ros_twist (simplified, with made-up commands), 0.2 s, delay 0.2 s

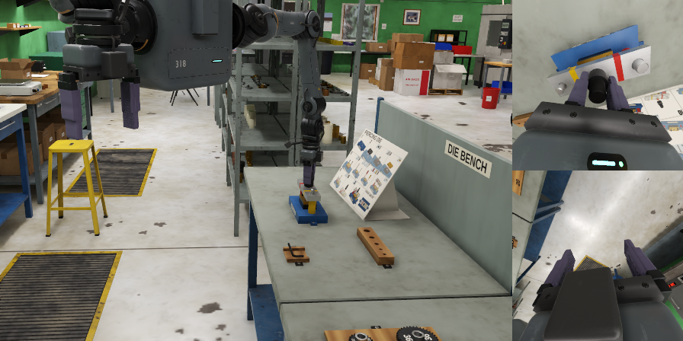R 353 -497 561, 0 0 -100, 0 -100 0, 94. L 60 624 136, 0 0 -100, -26 97 0, 35. Base. Camera 1008 -969 730, -58 76 -29, 79 61 3

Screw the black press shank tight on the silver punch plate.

right_twist: {linear: {x: 0.000, y: 0.000, z: 0.000}, angular: {x: 0.00, y: 0.00, z: 0.00}}
right_gripper: {position: 0.094}
left_twist: {linear: {x: 0.000, y: 0.002, z: -0.001}, angular: {x: -0.03, y: 0.03, z: -2.07}}
left_gripper: {position: 0.000}
cmd_vel: {linear: {x: 0.000, y: 0.000}, angular: {z: 0.00}}
